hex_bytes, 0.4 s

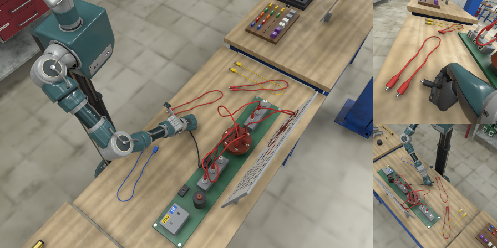R -74 1384 867, -24 92 32, 88 7 46, 0, tips 17 34 107, 19 55 108, 7 44 74, -10 40 66, -21 39 59. Base. Camera 2181, -4 85 53, 100 5 0

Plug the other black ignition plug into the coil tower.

800800800800800800FF580786D7D68127A97D88018017BB8018067C38078197D4800800800
